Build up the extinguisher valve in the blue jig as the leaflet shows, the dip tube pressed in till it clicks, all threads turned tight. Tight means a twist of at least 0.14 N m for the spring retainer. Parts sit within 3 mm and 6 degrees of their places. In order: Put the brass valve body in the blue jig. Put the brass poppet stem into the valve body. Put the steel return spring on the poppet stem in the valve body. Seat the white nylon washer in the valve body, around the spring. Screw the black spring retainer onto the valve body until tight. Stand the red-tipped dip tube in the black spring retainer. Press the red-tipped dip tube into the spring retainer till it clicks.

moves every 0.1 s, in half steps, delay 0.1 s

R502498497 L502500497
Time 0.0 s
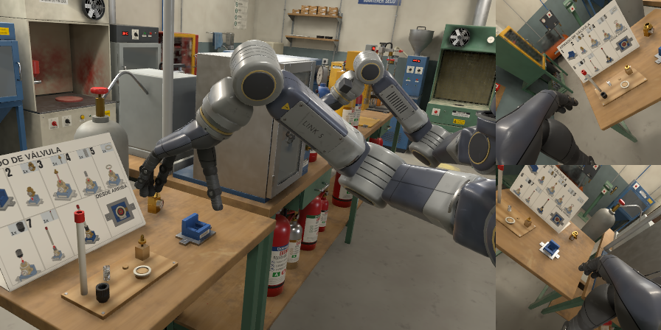C519 R547569509500600500410500543096t515488623i521606624m504606625r487607622l472604602e631566512 L480566401500600500590500457096t515512623i521394624m504394625r487393622l472396602e559556414

R502494497 L502496497
R501484496e497486500 L501484496e498486499
R501470496e498470499 L501470496e498470499
R501458496e498458499 L501458496e500458500
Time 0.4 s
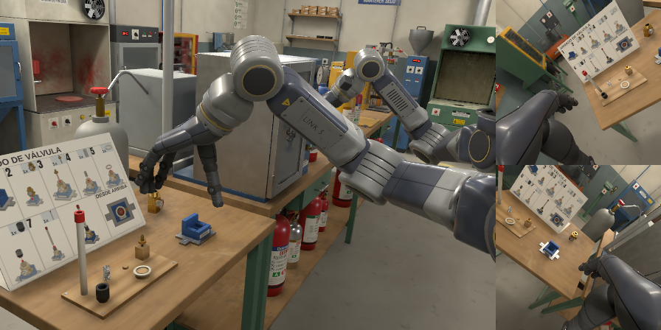C519 R547566509500600500410500543096t515488623i521606624m504606625r487607622l472604602e631564512 L480563401500600500590500457096t515512623i521394624m504394625r487393622l472396602e559555414

R502448497e497452500 L502450497e498452499
R502440497e493446502 L502442497e496448499
R501448498e496452502 L502448497e496452499
R500460497e497462500 L500460497e498462499
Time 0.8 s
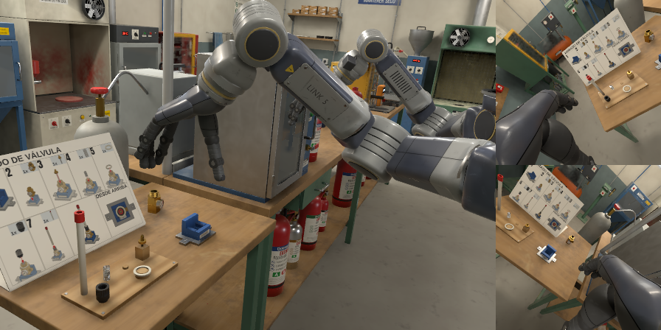C519 R547555509500600500410500543096t515488623i521606624m504606625r487607622l472604602e630554512 L480552401500600500590500457096t515512623i521394624m504394625r487393622l472396602e559544414

R501462496e498464499 L500464497e498464499
R501458496e498460499 L501458496e498460499
R502454497e497456500 L502454497e500456500
R502458497e500460500 L502458497e500460500
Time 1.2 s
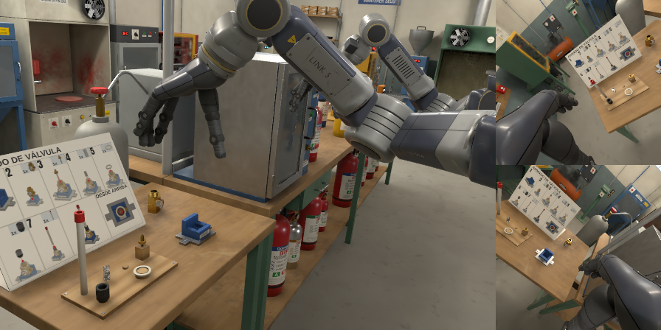C519 R547546509500600500410500543096t515488623i521606624m504606625r487607622l472604602e630545512 L480543401500600500590500457096t515512623i521394624m504394625r487393622l472396602e559535414

R502456497e498458499 L502458497e498460499
R501458496e500458500 L501460496e500458500
R501468496e501466498 L501470496e503464500
R502482497e501482498 L502482497e503480500
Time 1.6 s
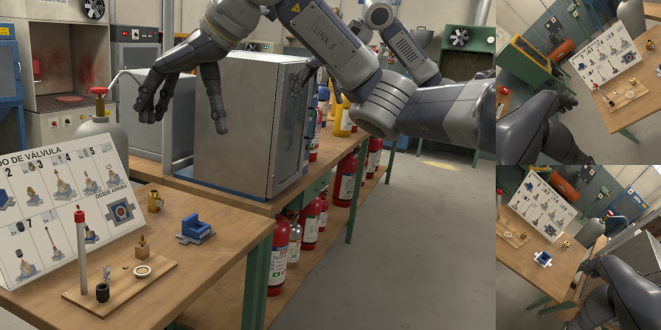C519 R547537509500600500410500543096t515488623i521606624m504606625r487607622l472604602e630535512 L480534401500600500590500457096t515512623i521394624m504394625r487393622l472396602e559526414

R502494497 L502494497
hold
hold
hold
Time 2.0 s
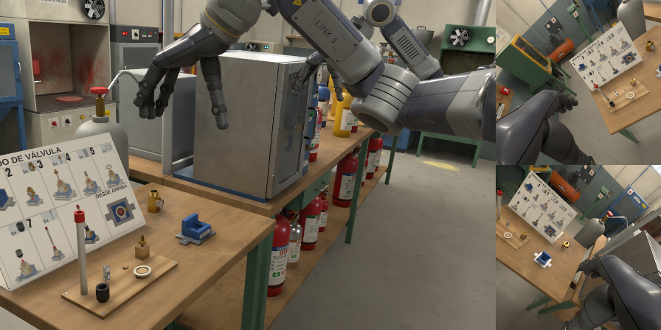C519 R547536509500600500410500543096t515488623i521606624m504606625r487607622l472604602e631533512 L480533401500600500590500457096t515512623i521394624m504394625r487393622l472396602e559524414

hold
B502500498
B507501491
B514502481
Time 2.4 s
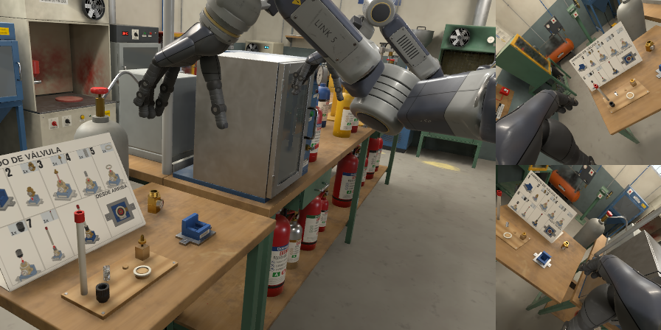C519 R548536509500600500410500543096t515488623i521606624m504606625r487607622l472604602e631533512 L480533402500600500590500457096t515512623i521394624m504394625r487393622l472396602e559524414

B521503472
B528503463
B535504455
B540504448
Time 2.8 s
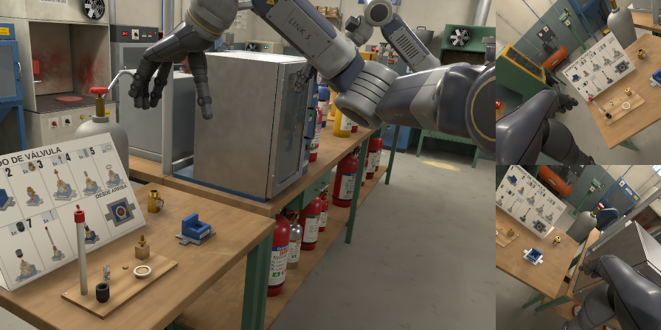C519 R550536519500600500414500552096t515488623i521606624m504606625r487607622l472604602e633533514 L472533419500600500586500448096t515512623i521394624m504394625r487393622l472396602e554524422

B544504442
B548504437
B551504433
B553504431
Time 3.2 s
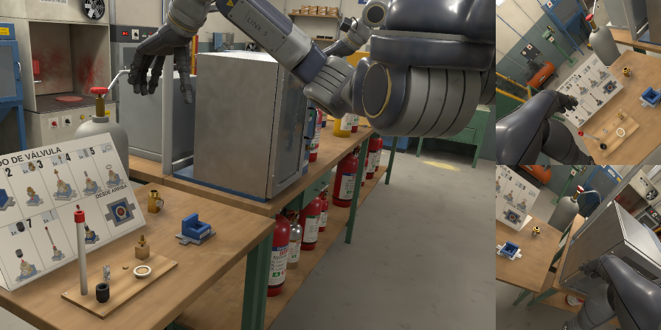C519 R557536539500600500425500566096t515488623i521606624m504606625r487607622l472604602e638533518 L462533454500600500575500434096t515512623i521394624m504394625r487393622l472396602e544524442

B553505430
B553505430
B551504432
B549504436
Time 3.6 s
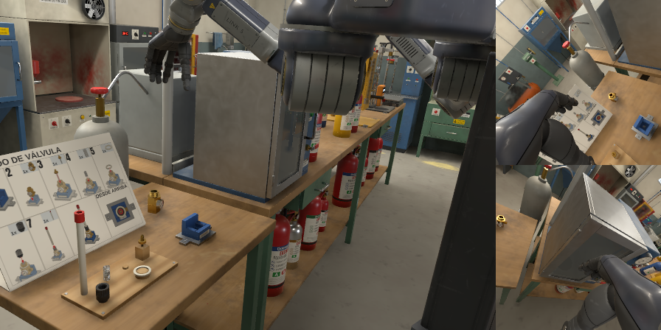C519 R570536559500600500441500581096t515488623i521606624m504606625r487607622l472604602e645533521 L460533497500600500559500419096t515512623i521394624m504394625r487393622l472396602e536524467

B545504441
B541504446
B535504453
B529503461
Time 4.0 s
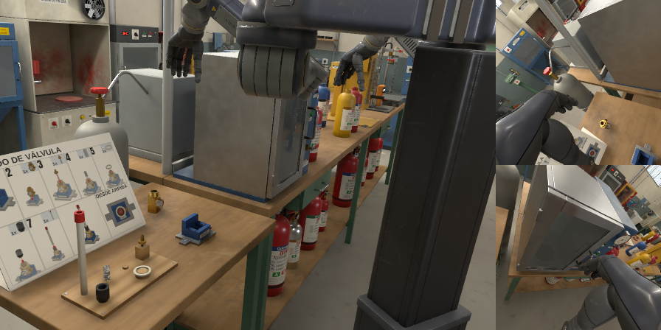C519 R585536574500600500456500590096t515488623i521606624m504606625r487607622l472604602e651533523 L465533532500600500544500410096t515512623i521394624m504394625r487393622l472396602e535524490

B523503470
B516502479
B509501488
hold
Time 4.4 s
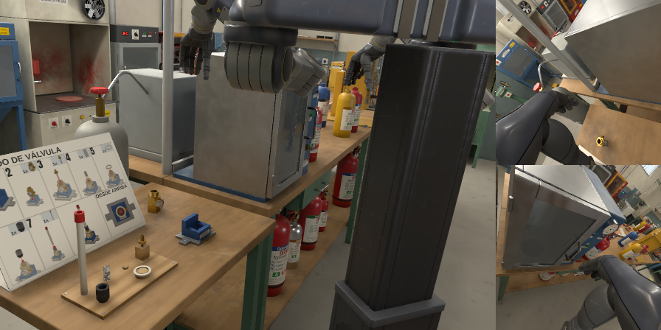C519 R592536579500600500464500593096t515488623i521606624m504606625r487607622l472604602e655533523 L469533548500600499536500407096t515512623i521394624m504394625r487393622l472396602e536524502

hold
hold
hold
hold
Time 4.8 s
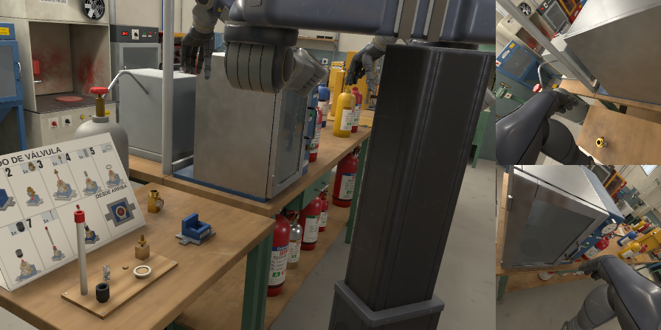C519 R593536579500600500464500593096t515488623i521606624m504606625r487607622l472604602e655533524 L470533548500600500536500407096t515512623i521394624m504394625r487393622l472396602e536524502

hold
hold
hold
hold
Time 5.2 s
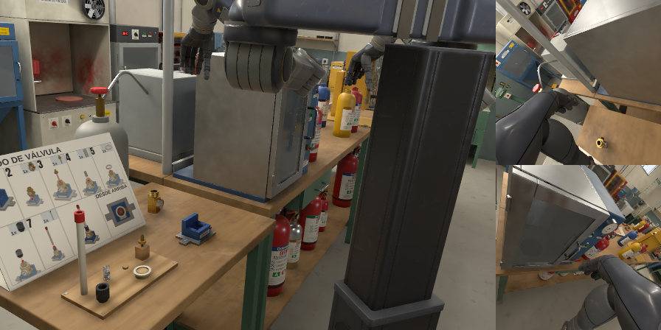C519 R592536580500600500464500593096t515488623i521606624m504606625r487607622l472604602e655533524 L469533549500600500536500407096t515512623i521394624m504394625r487393622l472396602e536524503

L499498494
Lr500501500
Li501500500m501500500r500518501l500505503
Li502500500r500547490l503533506
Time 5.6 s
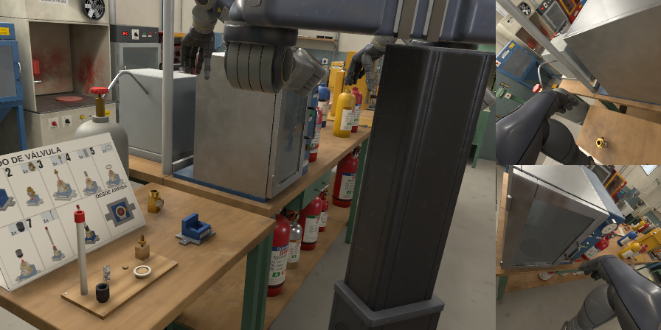C519 R593536579500600500464500593096t515488623i521606624m504606625r487607622l472604602e655533524 L469533548500600500536500407096t515512623i521394624m504394625r488394622l472396602e536524503

Li502500500m502500500r502562461l507560489
Lr503543450l507556460
Lr502517459l502528455
Ll501504470
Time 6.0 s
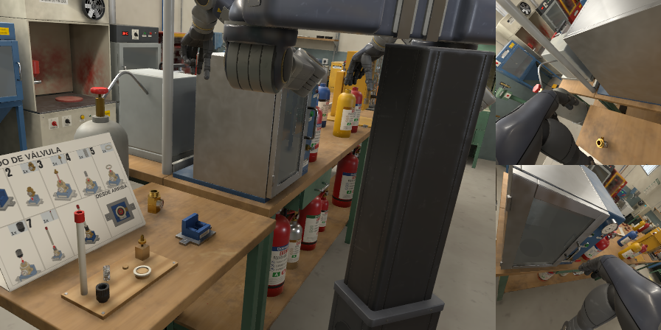C519 R592536579500600500464500593096t515488623i521606624m504606625r487607622l472604602e655533524 L469533548500600500536500407096t515512623i523394624m506394625r490459578l478462579e536524503

Ll500499492
L497500498t500497501i501506501m500503500r500500497l501500496
L486496505500504500500t500489501i501515501m500512500
L471494516500510500500t500488501i500514501m500512500
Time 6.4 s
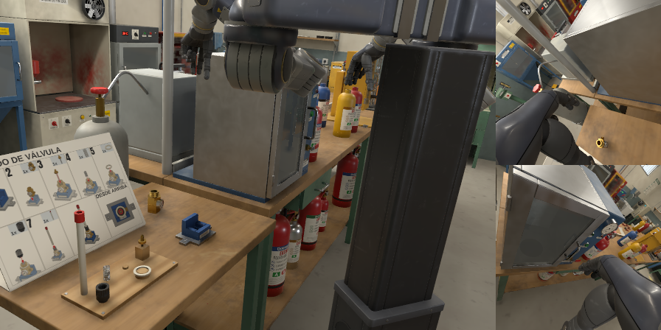C519 R593536579500600500464500593096t515488623i521606624m504606625r487607622l472604602e655533524 L469533549500600500535500406096t515511624i524399625m506396625r490460567l479461561e536524503

L449514532500518500500t500487500i500511500m500512500
L429544544501524498500t500489500i500511500m500512500
L426572545503524500500t500487500i500510500m500512500
L436592539502520501500t500494500i500504500m500506500e442528507
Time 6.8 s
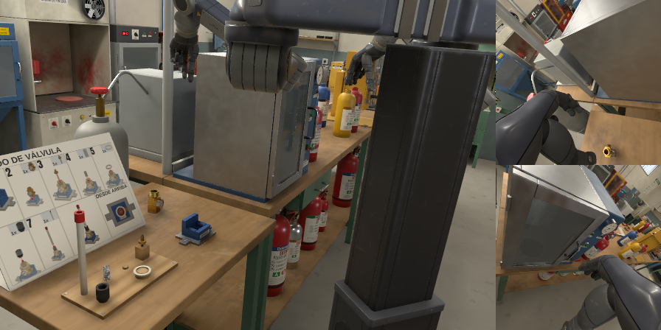C519 R593536579500600500464500593096t515488623i521606624m504606625r487607622l472604602e655533524 L457539557500600499522499402065t515494624i524416626m506413625r490460566l479461560e524522507

L450606533502516501500t500496500i500503500m500505500e454536501
L461612526503514500500t500497500i500502500m500502500e461544496
L468616519502512501500t501478497i499512499m500511498r500499498l500500498e466550492
L474618515502508501500t500497500i500502500m500502500r500499500l500500499e470550490
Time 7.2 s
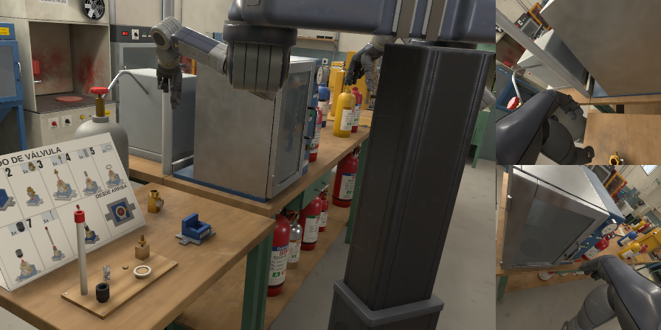C519 R592536579500600500464500593096t515488623i521606624m504606625r487607622l472604602e655533523 L447562565500600500509499400052t515487624i524421626m506419625r490460566l479461560e513529507

L477622510502506501500t500503500i500497500r500500501l500500501e474554485
R497498498 L481622508502506501500m500496501l500500501e475550484
L486622505e478546483
L490622503503502500500e474546481
